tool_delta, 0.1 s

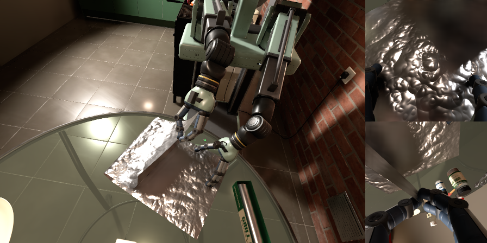R 36 411 288, -32 77 -56, 69 -22 -69, 0, tips 0 -15 144, 12 -4 145, -12 3 145. L 128 608 300, -62 76 -20, -26 5 97, 126, tips 0 75 145, 12 -74 147, -12 -74 146. Camera 625, 6 76 64, 100 -8 0

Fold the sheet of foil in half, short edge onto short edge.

R520531512502500496501t500501500i500499499m500500500 L497501504501500501500t500497501m500501501
